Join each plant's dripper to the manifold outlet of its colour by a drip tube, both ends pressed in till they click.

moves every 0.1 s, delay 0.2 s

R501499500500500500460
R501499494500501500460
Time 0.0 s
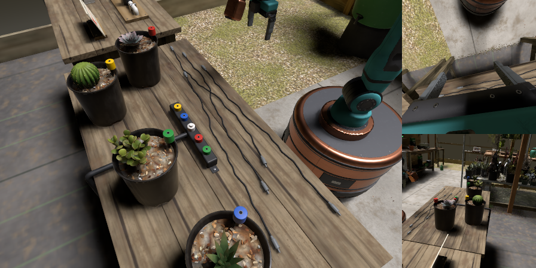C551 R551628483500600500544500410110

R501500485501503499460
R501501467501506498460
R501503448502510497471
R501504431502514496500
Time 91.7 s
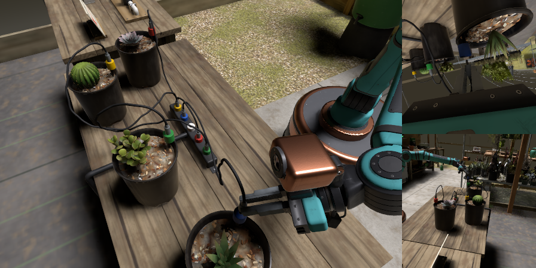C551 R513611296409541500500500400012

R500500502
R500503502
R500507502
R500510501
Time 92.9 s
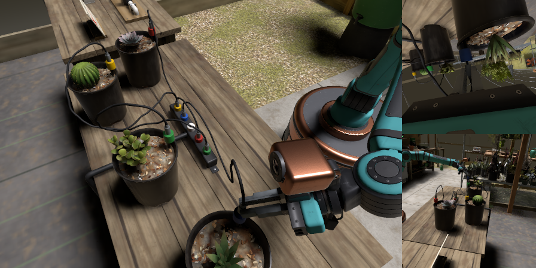C551 R513614296409541500500500400012

hold
hold
hold
hold
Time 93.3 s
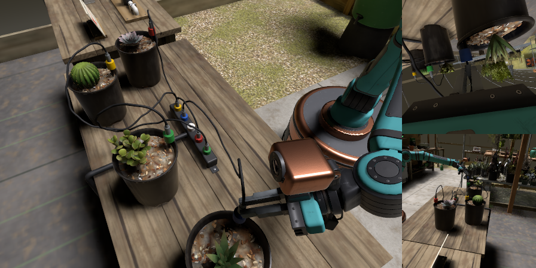C551 R513614296409541500500500400012

R499506501500500498500
R499509501500500497500
R499513501500500496500
R499516501
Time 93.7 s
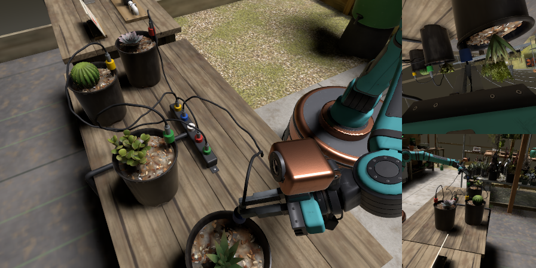C551 R513614296409541500500500400012

R499517501501500496500
R499518501
hold
R499513501
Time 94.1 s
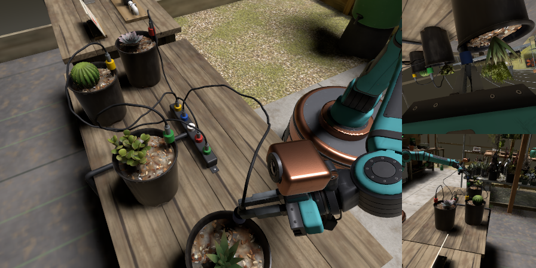C551 R513616296409542499500499400012

R499508501501500498500
R500503501500500499500
R500500501500500500500
R500498501
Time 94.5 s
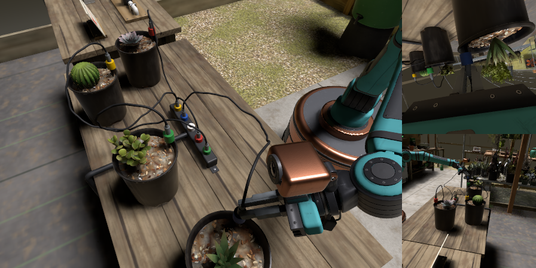C551 R513616296409541499501500400012

R500497502500500500500
hold
hold
hold
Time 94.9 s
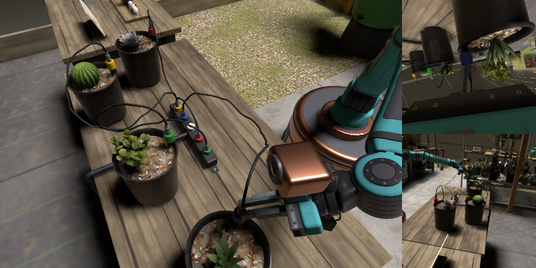C551 R513616296409541500500500400012

hold
hold
hold
hold
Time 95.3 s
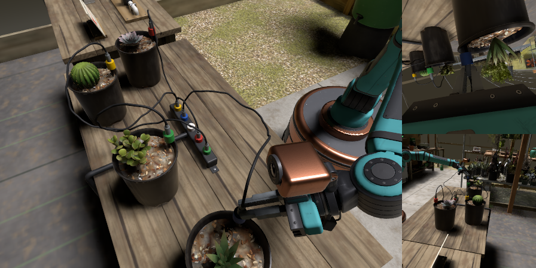C551 R513616296409541499501500400012

hold
hold
hold
hold
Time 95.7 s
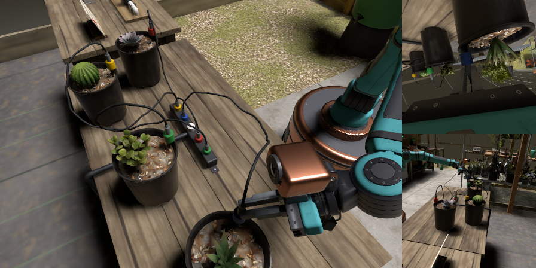C551 R513616296409541499501500400012

R500497501500500501516
hold
hold
hold
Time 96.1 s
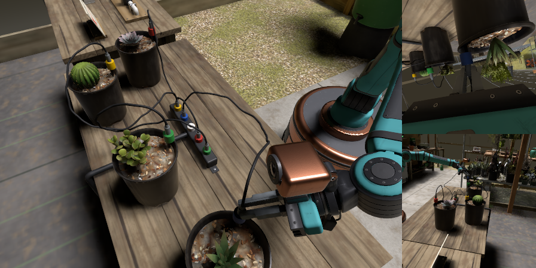C551 R513616296409541499501500400014

R504498501
R512494502500500499500
R526488503500500497500
R546480506500500491500
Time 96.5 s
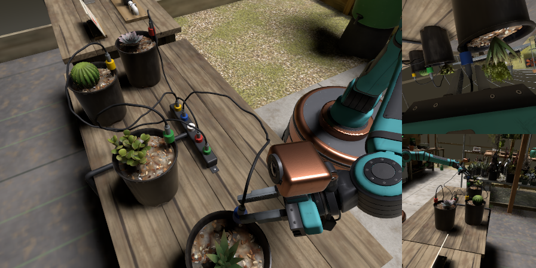C551 R513615296409541499501500400028

R564475509500501484500
R575473513500501475500
R580474516501501469504
R582476518501500465500
